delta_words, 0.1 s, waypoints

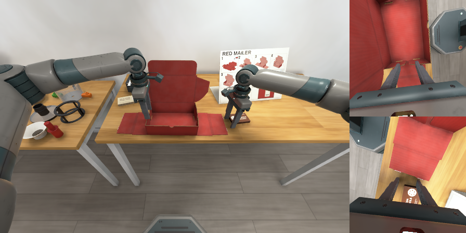R 294 528 473, 1 100 -6, -16 6 98, 61. L -133 460 474, 4 100 2, -1 2 -100, 53. Base. Head 0 46. Camera 545, 0 72 69, 100 0 0

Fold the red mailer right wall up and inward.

R left 12 down 5 away 2 tipaway 0 L left 2 down 19 tipnear 1 open 3 B500500500 E495500
